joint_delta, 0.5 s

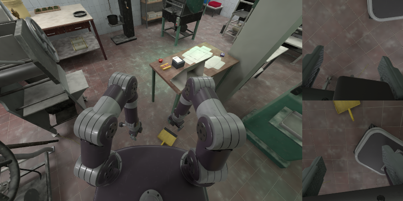R joints -3 24 58 94 -18 0 -109, 361 -173 112, 8 1 -100, -76 -65 -6, 94. L joints -20 35 40 116 0 -15 -89, 301 102 112, 7 -2 -100, -94 32 -7, 94. Torso joints 885. Base. Head 0 54. Camera 14 -1 911, 58 0 -81, 0 -100 0

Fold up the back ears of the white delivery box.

R500501499500500500500500 L500500500500500501500500 B442369576 E499500
